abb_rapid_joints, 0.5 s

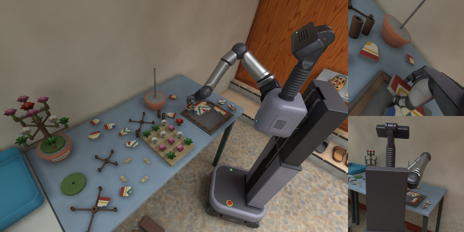R joints 128 27 31 114 -110 -59 126, 506 -156 61, 0 0 -100, 78 -63 0, 23, tips 13 15 104, 12 62 105, 6 37 53, -8 36 47. Torso joints 725. Base. Camera 406 793 867, 16 -70 -69, -96 -26 5
MoveAbsJ [127.9,27.0,30.8,113.6,-110.0,-59.2,125.6], vmax, fine, tool0;
g_MoveTo 22.6;
Set_thumb [13.0,14.6,104.2];
Set_index [12.3,62.2,105.1];
Set_middle [5.6,37.4,52.9];
Set_ring [-8.3,35.7,47.2];
Set_torso [725.4];
Set_base [0.0,0.0,0.0];

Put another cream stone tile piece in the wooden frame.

MoveAbsJ [125.9,24.2,32.2,112.6,-107.2,-62.2,130.9], vmax, fine, tool0;
g_MoveTo 7.6;
Set_thumb [13.7,28.0,102.0];
Set_index [14.2,47.3,102.0];
Set_middle [5.6,36.9,53.6];
Set_ring [-8.2,35.2,47.6];
